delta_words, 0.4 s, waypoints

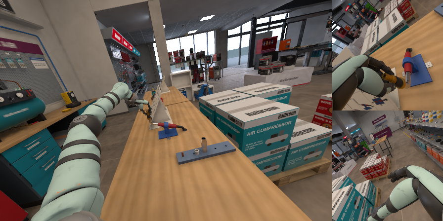R 350 98 -100, 13 37 92, 97 13 -19, 81, tips 13 -10 103, 18 89 104, 3 90 105. L -173 258 640, 1 100 1, -86 1 -52, 4, tips 11 -32 103, 21 -56 106, 4 -42 101. Base. Head 47 12. Camera 438, -7 38 92, 98 19 0

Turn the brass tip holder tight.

R right 1 near 3 tipaway 0 L right 5 up 1 near 4 tipaway 0 open 2t501501500i500501500m500498500 B500500499 E499500
